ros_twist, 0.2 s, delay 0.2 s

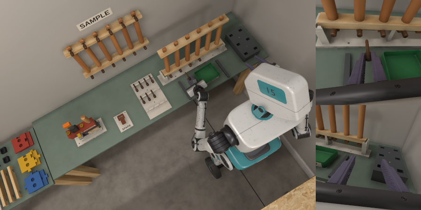R 421 -297 134, 95 17 -26, 17 -99 0, 70. L 546 102 76, 77 -13 -63, 2 -97 22, 16. Base. Camera -54 480 1631, 33 -6 -94, -48 -87 -12

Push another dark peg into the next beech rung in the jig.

right_twist: {linear: {x: 0.000, y: 0.000, z: 0.000}, angular: {x: 0.00, y: 0.00, z: 0.00}}
right_gripper: {position: 0.070}
left_twist: {linear: {x: 0.005, y: -0.251, z: -0.002}, angular: {x: -0.31, y: -0.01, z: 0.01}}
left_gripper: {position: 0.000}
cmd_vel: {linear: {x: 0.000, y: 0.000}, angular: {z: 0.00}}
